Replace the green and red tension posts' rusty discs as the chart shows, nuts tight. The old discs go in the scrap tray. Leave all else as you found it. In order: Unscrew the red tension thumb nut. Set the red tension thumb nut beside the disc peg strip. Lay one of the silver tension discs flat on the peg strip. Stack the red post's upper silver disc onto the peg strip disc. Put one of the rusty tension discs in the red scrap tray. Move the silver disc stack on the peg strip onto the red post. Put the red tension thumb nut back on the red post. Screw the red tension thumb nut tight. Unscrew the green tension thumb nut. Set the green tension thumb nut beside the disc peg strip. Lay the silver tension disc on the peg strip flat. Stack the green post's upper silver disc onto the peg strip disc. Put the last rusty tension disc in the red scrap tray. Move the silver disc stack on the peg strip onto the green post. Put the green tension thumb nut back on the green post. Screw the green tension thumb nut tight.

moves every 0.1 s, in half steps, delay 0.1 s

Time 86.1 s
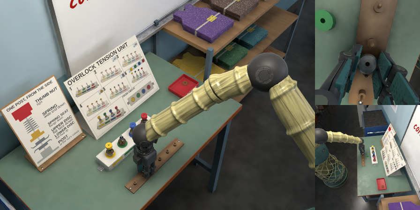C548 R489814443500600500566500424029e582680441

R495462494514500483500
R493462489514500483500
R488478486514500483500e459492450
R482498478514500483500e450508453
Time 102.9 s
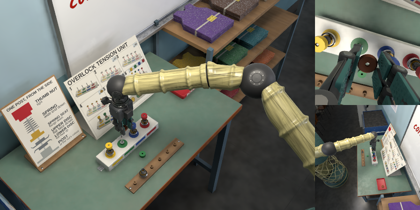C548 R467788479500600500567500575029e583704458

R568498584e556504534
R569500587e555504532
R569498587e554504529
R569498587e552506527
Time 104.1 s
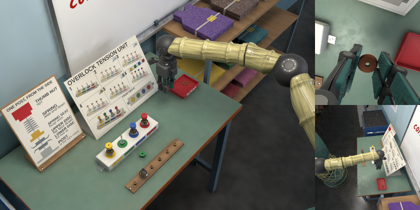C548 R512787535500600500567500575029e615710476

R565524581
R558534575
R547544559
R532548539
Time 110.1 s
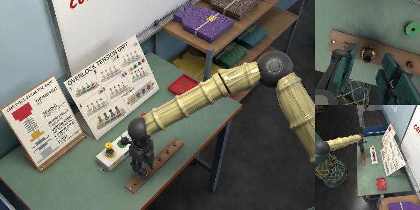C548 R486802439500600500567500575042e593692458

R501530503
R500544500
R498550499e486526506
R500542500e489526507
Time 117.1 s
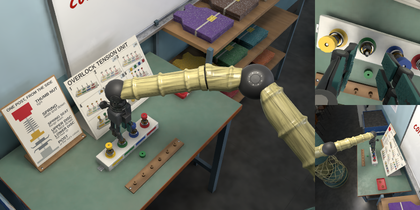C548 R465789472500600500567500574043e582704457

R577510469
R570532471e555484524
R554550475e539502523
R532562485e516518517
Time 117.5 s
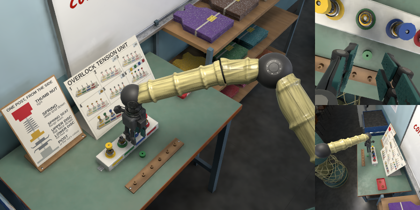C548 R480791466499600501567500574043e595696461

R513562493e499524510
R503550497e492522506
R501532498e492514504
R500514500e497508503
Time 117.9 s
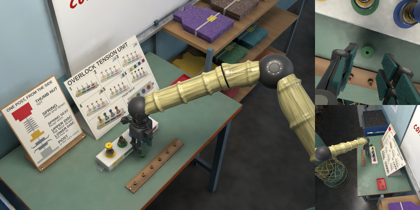C548 R484804464500600500567500575043e596700464

R500504500
hold
hold
R500512500
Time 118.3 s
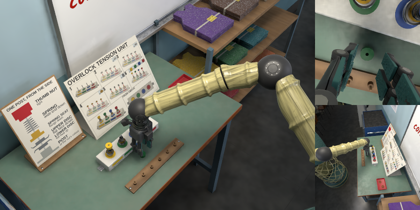C548 R485806464500600500567500575043e596701464

R500526500
R498542499
R497548501e488526505
R498540499e492524506
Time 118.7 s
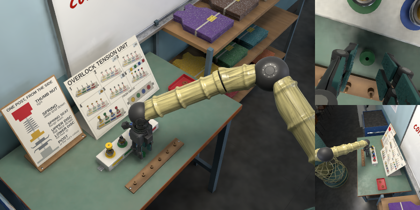C548 R484812464500600500567500575043e594703465

R500526500e494516505
R500512500
hold
hold
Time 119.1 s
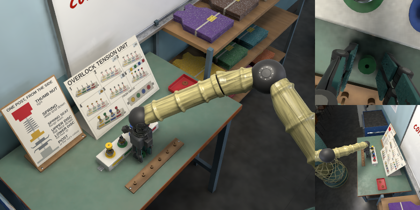C548 R484817464500600500567500575043e593707466

R501500498500500500460
R501500498500500500460
R500498500500500500460
R500498500500500500474
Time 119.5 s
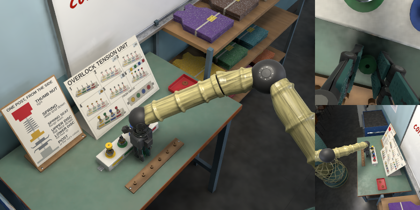C548 R484817464500600500567500575024e593707465

hold
R500500500
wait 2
R500486500500498500500
R501470498500496500500
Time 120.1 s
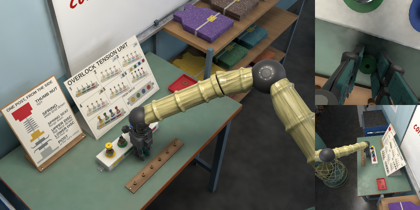C548 R484817464500600500567500575023e593707465

R501452498
R500438500500496500500e514472494
R497420501e516470495
R493412502500496500500e511466491
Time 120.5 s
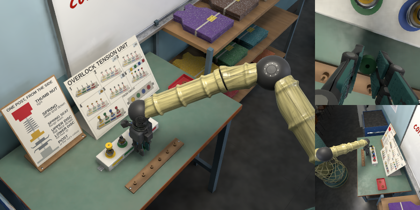C548 R484806464500600500564500577023e595702464

R477416507500496500500e496474486
R458432514501496498500e474492482
R438452525501496498500e452512479
R427470532500496500500
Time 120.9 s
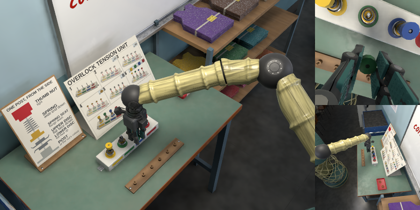C548 R478789467500600500562500578023e594697462

R430490528502496501500
R443504522502496501500
R464514514501496503500
R483518507501496503500
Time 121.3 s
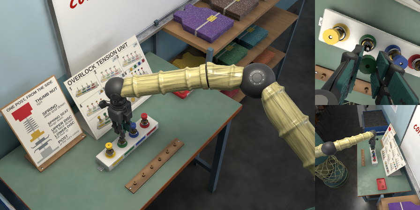C548 R464787473501600499560500580023e581703457

R495512503
hold
hold
R500500500
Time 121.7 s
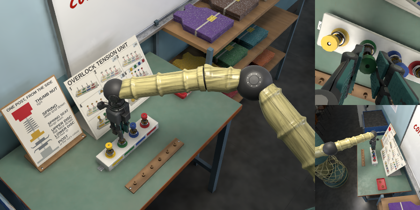C548 R463789473500600500559500581023e579705456

R500502500
R500510500
R500516500
R500518500
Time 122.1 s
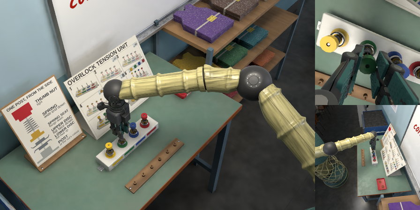C548 R463790473500600500559500581023e579706456

R500514500e500512506
R501512498
R500512500
R500510500
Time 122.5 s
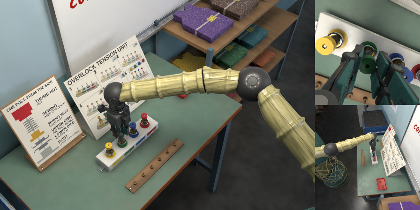C548 R463794473500600500559500581023e579708457

R500510500
hold
hold
R500502500500528500500
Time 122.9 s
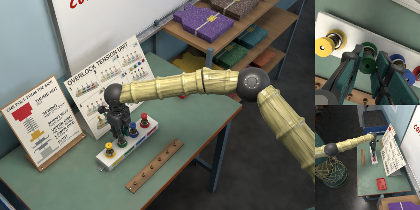C548 R463795473500600500559500581023e579709457

R500502500500558500500e497488491
R500500500500568500500
R500500500500564500510
R500500500500540500507
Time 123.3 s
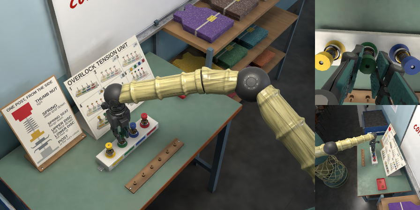C548 R463795473500600500586500552023e578706455

R500500500500514500500
hold
R502498494
R507498471e510492503
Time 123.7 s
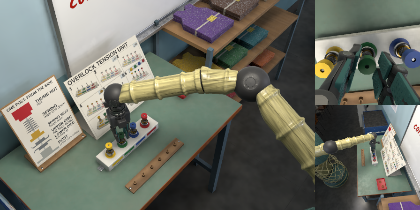C548 R463795473500600500591500541031e577705454

R512498454
R518498468
R514498494
R499500529
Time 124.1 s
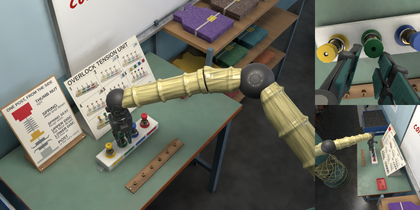C548 R466795467500600501591500541031e580701454

R483502553
R476502564e476540503
R475500559
R478500535
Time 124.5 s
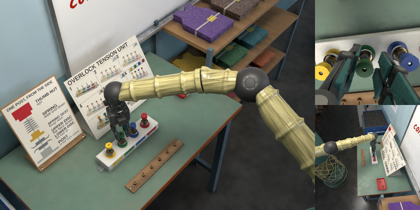C548 R462795477500600499591500541031e577706455

R484500505
R499500470
R517500447
R525500434e528464505
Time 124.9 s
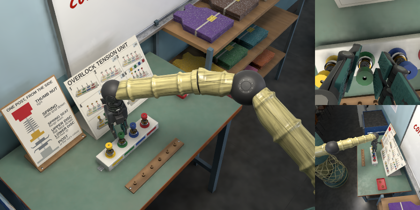C548 R461795477500600500591500541031e574708454

R524500436e527472506
R520498462e522480505
R515500492
R499500529
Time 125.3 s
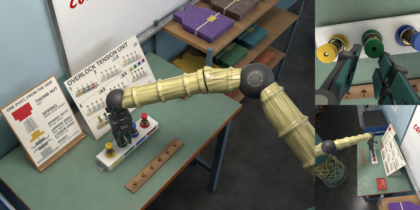C548 R466795467500600501591500541031e580702454

R483500553
R476500564
R475500559
R478500535e478530497
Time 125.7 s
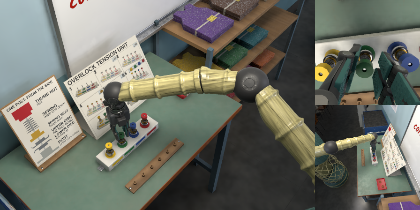C548 R462795477500600500591500541031e577706454

R486500506
R499500468
R515500444
R524498436e528464505
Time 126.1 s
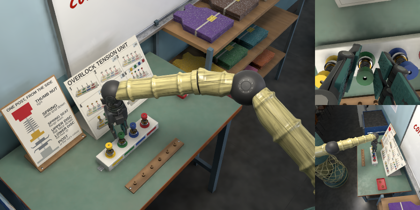C548 R461796477501600500591499541032e574709454

R525498439
R523498465
R515498492
R499500529
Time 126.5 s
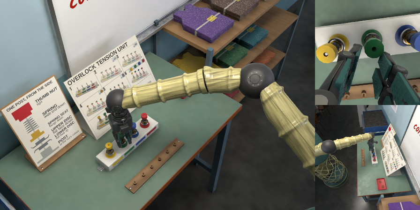C548 R466795467500600501591500541031e580701454

R483502553
R476502564e477540501
R475502559e475544500
R478500535e477528495
